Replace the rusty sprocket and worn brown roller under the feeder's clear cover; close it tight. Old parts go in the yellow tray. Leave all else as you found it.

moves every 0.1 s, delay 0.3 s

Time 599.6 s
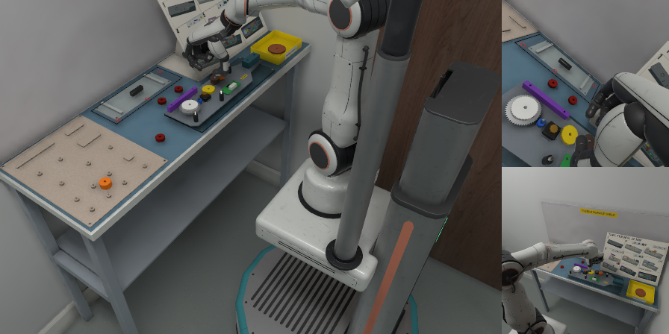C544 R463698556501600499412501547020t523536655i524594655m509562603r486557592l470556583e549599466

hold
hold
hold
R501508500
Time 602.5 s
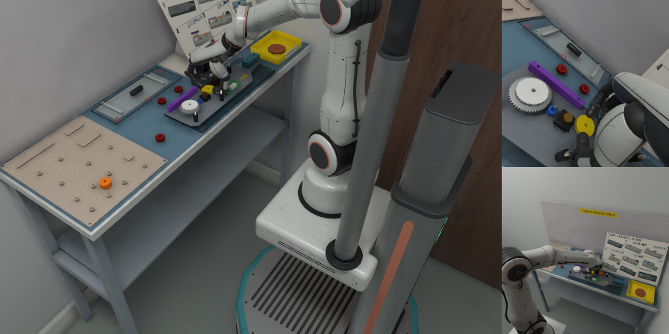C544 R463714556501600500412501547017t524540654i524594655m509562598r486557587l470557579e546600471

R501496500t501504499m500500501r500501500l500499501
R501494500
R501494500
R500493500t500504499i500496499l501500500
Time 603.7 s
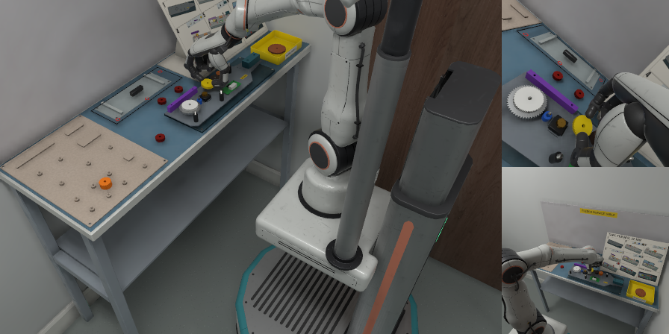C544 R463706556501600500412501547017t524540655i524593656m509563591r486560582l469559574e548599468

R501499500
hold
R500496499
R499493497
R498492493499500498500
R496495488498501496500
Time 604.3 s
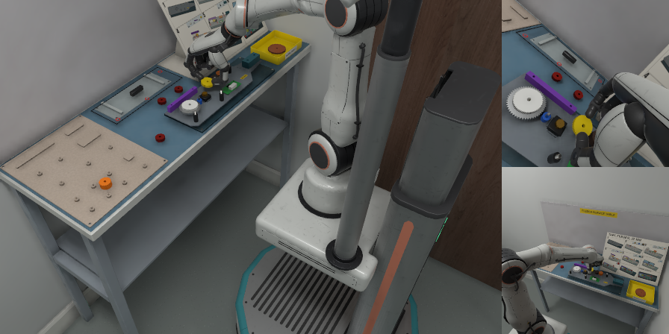C544 R463705556501600500412501547017t524540655i524593656m509564590r486561580l469559572e548599468

R494498484497501495500
R493499482497501494500
R493499481497501494500
R492500481496501494500
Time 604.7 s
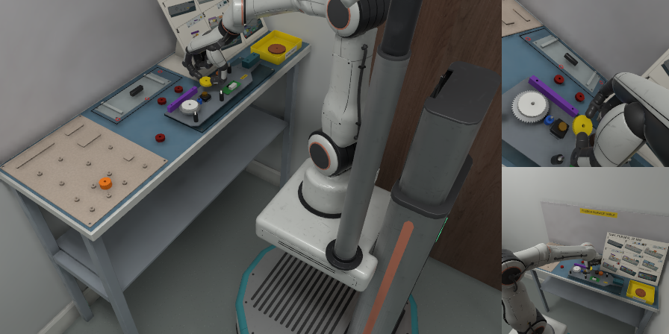C544 R463703553504600498412504547017t524540655i524593656m509564590r486561580l469559572e549599466

R493501482496501495500
R494502485497501495500
R496504490
R498506495499500499500
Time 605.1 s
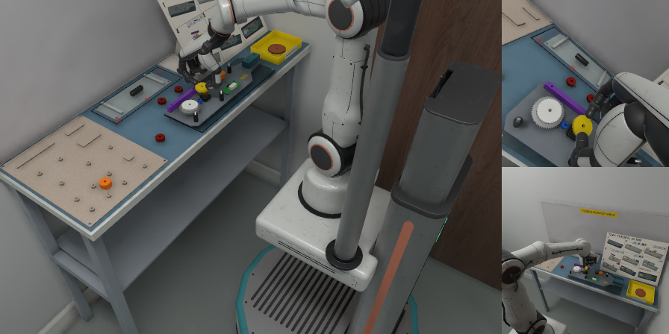C544 R460703545513599494414514548017t524540655i524593656m509564590r486561580l469559572e549599466

R500504498
hold
R501500500
hold
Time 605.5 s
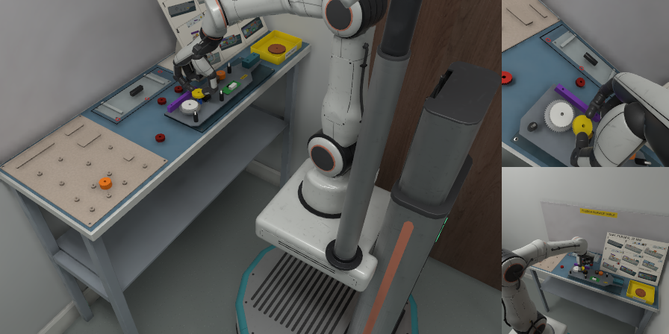C544 R458705540518598491415520549017t524540655i524593656m509564590r486561580l469559572e547599467

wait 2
R501501500
R501503500
R501503499
R501503499
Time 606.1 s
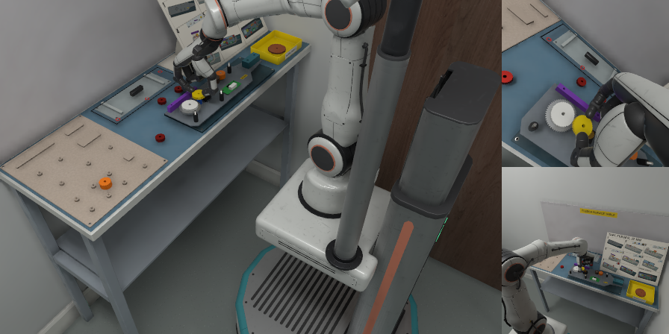C544 R458705540518598491415520549017t524540655i524593656m509564590r486561580l469559572e547599467

R500503500
R500504500
R501505499
R501503499
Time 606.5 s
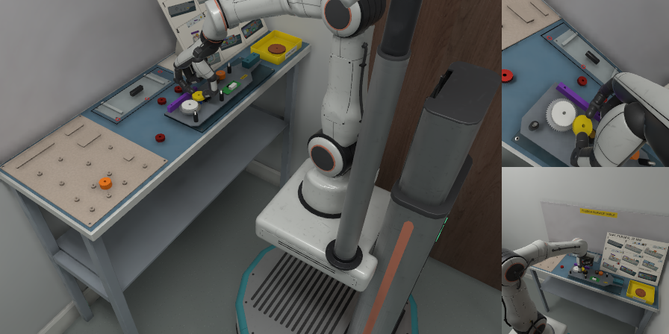C544 R458707540518598491415520549017t524540655i524593656m509564590r486561580l469559572e547599467

R501502499
hold
Rt501508497i501495499m500500499
hold
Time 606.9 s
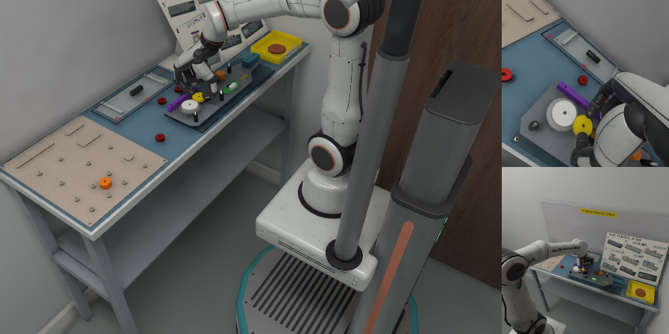C544 R458708540517598491415519549017t524540655i524592656m509564590r486561580l469559572e547599468

Rt501506497i501496499
Rt500502499i500499499m500500501
Rt500499500i500501500m500500501
R501501499t500498500
R501500499t500497500i500502500
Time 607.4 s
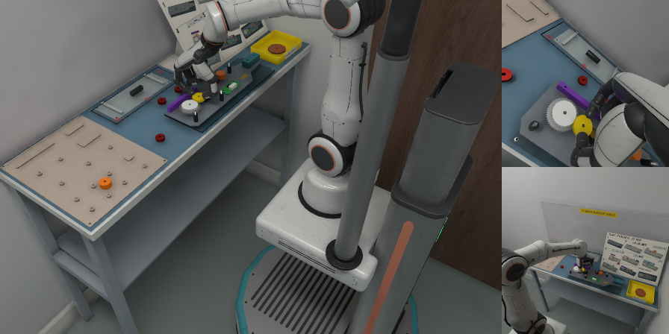C544 R458708540517598491415519549017t524540655i524593656m509564589r486561580l469559572e547599468

Ri500503500
R501499500
R501496500
R500493500i499502501
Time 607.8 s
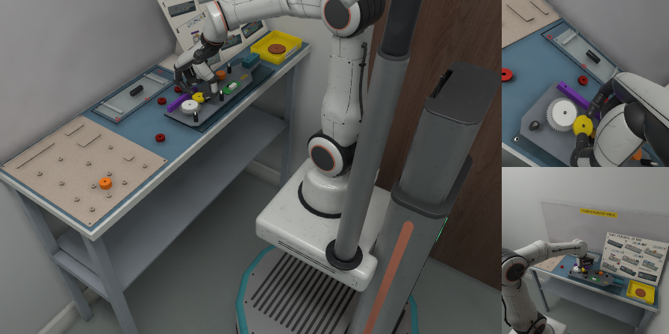C544 R458708540517598491415519549019t524539655i524594656m509564590r486561580l469559572e547599468

R500490500i500500501m500499505r500498503l500499502
R501489501500500501500i500500501m500499508r500499505l500499505
R503487502502500503500m500500508r500496507l501498505
R505484503503500506500m500500508r500498508l502497508
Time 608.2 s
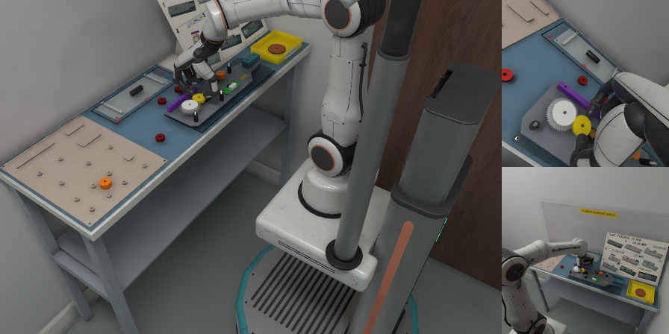C544 R459707540518598491415520549022t524537655i524596656m509564590r486561580l469559572e547599467

R507481507504500507500m500499507r500499507l501498506
R509482514504499507500m500499506r500500506l501499505
R512487523503498506500r500500503
R514492530502498504500m500500502r500500502l501500502
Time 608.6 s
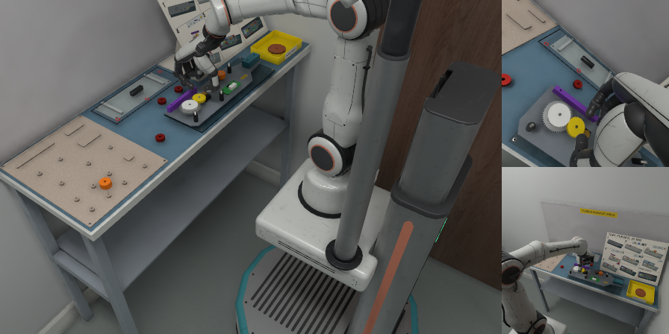C544 R459701541513599493414515549022t524537655i524596657m509563599r486557587l469557578e550599464

R514495533502498503500r500500501
R513495531501498502500
R512496526501499501500
R509497520501499501500
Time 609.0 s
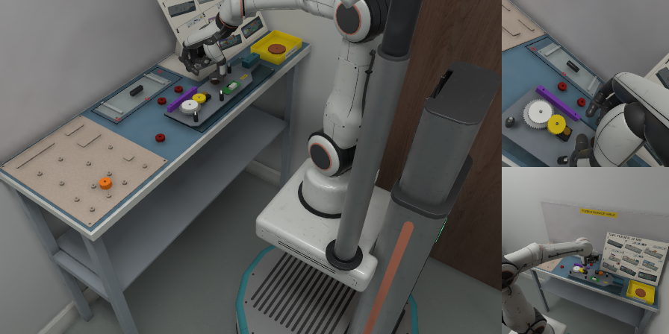C544 R463695551504600498412504547021t524537655i524596657m509562605r486557593l470556584e552599462

R505499510
hold
hold
hold
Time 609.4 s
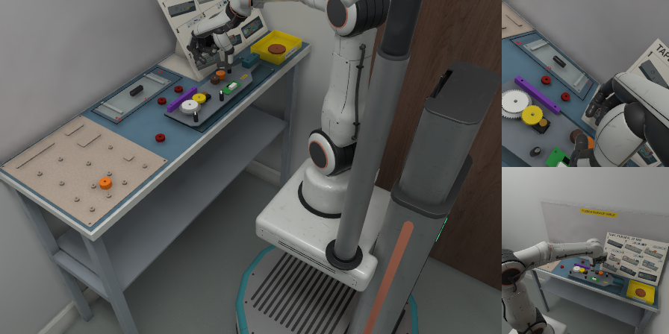C544 R467694562501600499411501545021t524537655i524596657m509562605r486557594l470556584e549599468

hold
Rt500499501i499502503m500500501
Rt500491511i499513514m499501514
Rt499473521i501532521m498518547
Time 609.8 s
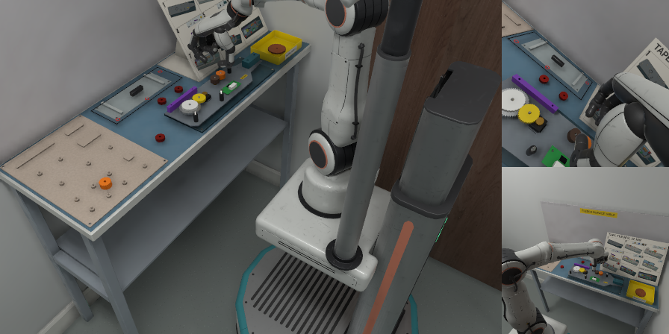C544 R468694563501600499411501545021t524537655i524596657m509562605r486557594l470556584e548599468

Rt501462520i504544516m499561567
Rt498460509i506534506m499580555
Ri506515500m501561524
Rt497487498i507507499m502533503
Rt499494498m502513499
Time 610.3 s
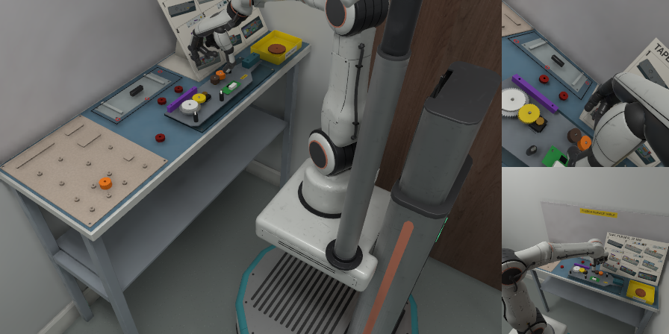C544 R468694563501600499411501545071t524512675i525629678m507579653r486557594l470556584e548599468

Rt499497499
Rt500502501i501498501m500499500
R501500501t500510501i500491501m500491500
R501501502t500516501i500486501m500487500
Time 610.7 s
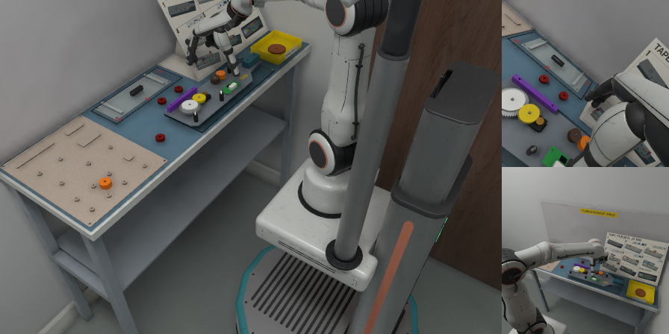C544 R468694563501600499411501545136t521486676i533648677m509646678r486557594l470556584e548599468

R501502502t500512501i500489500m500487500
R501502502t500508500i500490499m500487500
R502502502i500489500m500488501
R502501503t500500498i500488500m500488500
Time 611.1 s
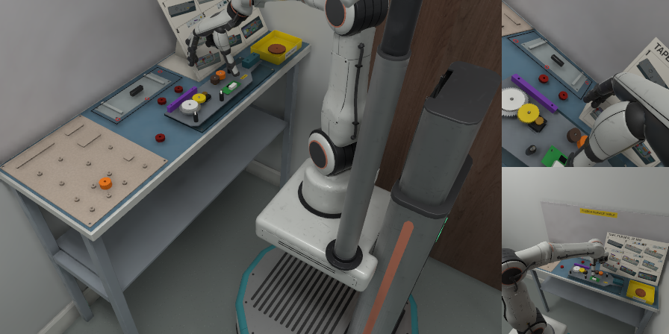C544 R468694564501600499411501545126t521492676i534639679m509640678r486557594l470556584e548599468

R501502503t500501498i500487500m500488500
R501502502t500507500i500488500m500488500
R501501501t500512500i500488500m500488500
Rt500512500i500488500m500488500
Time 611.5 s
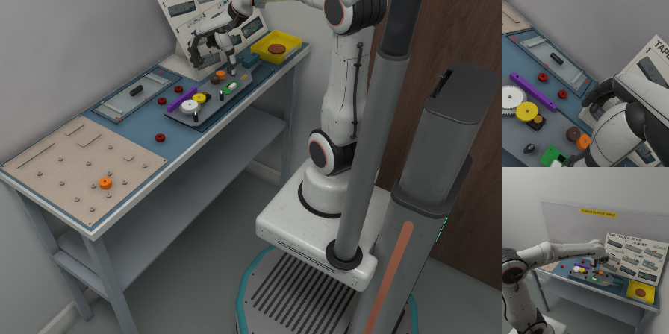C544 R468695565501600499411501545102t521501677i534625678m509624678r486557594l470556584e548599469

Rt500511500i500488500m500488500
Rt500511500i500488500m500488500
Rt500511500i500488500m500489500
Rt500511500i500495500m500495500
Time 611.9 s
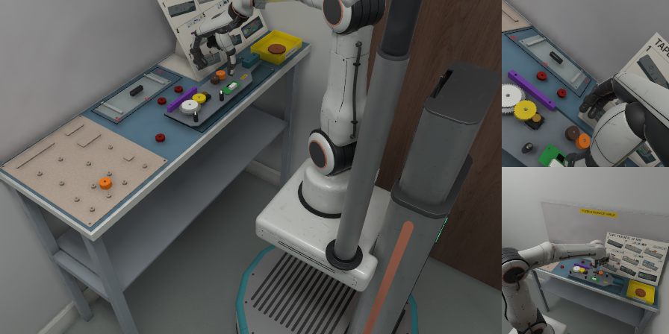C544 R468696565501600499411501545077t521511677i534610678m509609678r486557594l470556584e547599470

Rt500511500i500496500m500497500
Rt500512500
Rt500507500i500499500
Rt501514497i499492498m500492497r500500498l500500498
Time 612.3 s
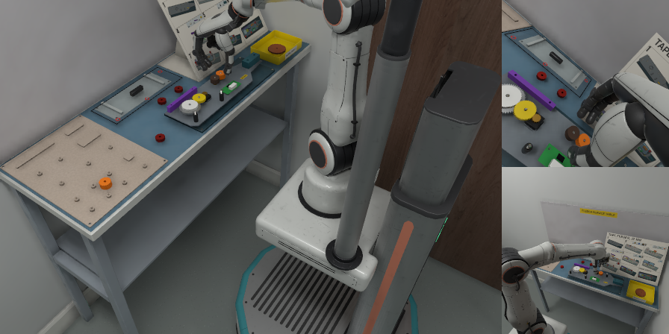C544 R468696565501600499411501545050t521524677i534596678m509595678r486557594l470556584e547599470

Rt500502500i500499500m500499500r500500501l500500501
Rt500507499i500497499m500497499r500500499l501500500
Rt501517496i499493498m500494498r500501497l500500498
R500505500t500501500i500501500m500501500r500500501l501500500
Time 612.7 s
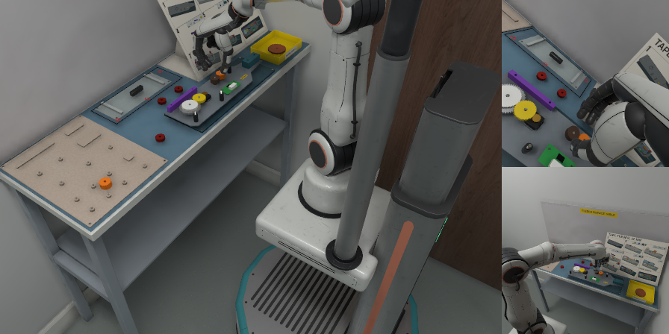C544 R468696565501600499411501545036t522536676i533593678m509593677r486557593l470556584e547599470

R500513500t499495501i500505501m500505501r500500501l500500501
R501518500
R501518499m500503501
R501515499t500498501
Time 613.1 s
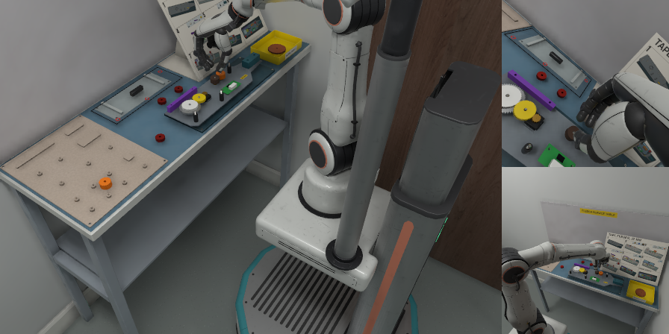C544 R468697565501600500411501545015t523550674i533587676m509587676r486558591l470556583e547599470

R500512499
R501508500
hold
hold
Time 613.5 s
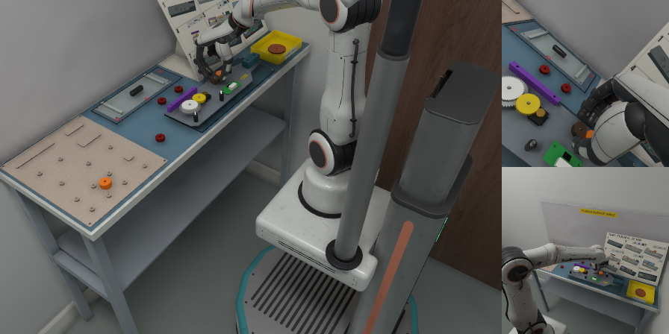C544 R468704565501600499411501545034t521539676i533594678m509594678r486557593l470556585e546600472

Rt500502499
Rt500506499i500495500m500494500
Rt500508500i500490500m500489500
Ri501493500m500494500
Rt501507498i500498499m500498498r500500499l500500499
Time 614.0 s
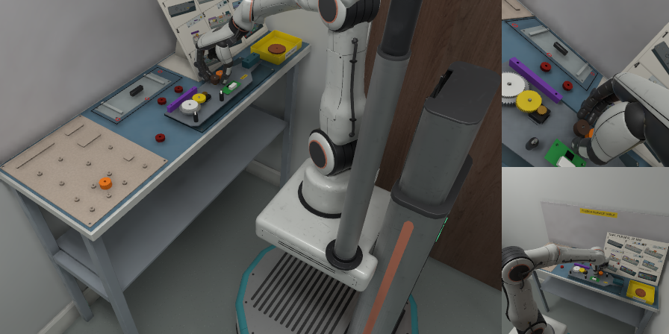C544 R468706565501600499411501545034t521539677i533594678m509594678r486557593l470556585e546600473

Rt502518494i499494497m500494496r500500496l501500496
Rt503528489i497489495m499488494
R500498499t503527490i498487496r500500496l501501496
R500495500t503527491i498485496m499487495r500500496l501501496
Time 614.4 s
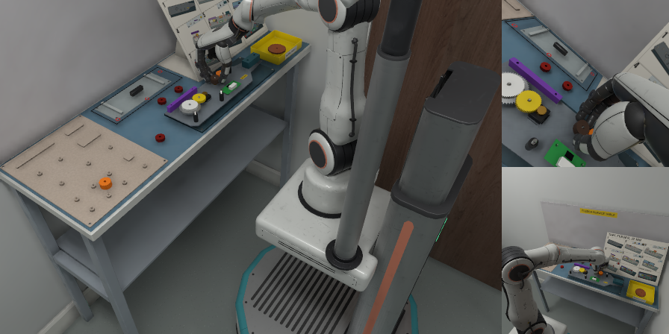C544 R468706566501600499411501545022t521545677i534588678m509588678r486557593l470556584e546600473

R500491500m500487495r500500496
R500487500r500501496l500501497
R501481501i497485495r500501496l500501497
R505476504
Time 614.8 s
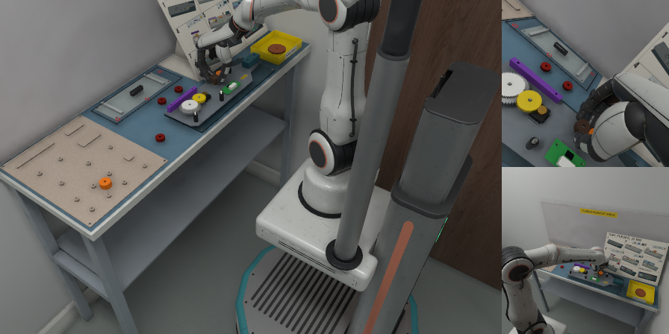C544 R468706565501600499411501545018t521548675i534589677m508587677r486557588l470556579e546600473

R511479511500501500500t503527490r499501496l500501497
R516486518
R523493525500502500500
R529497531500503500500r500502498l500501498
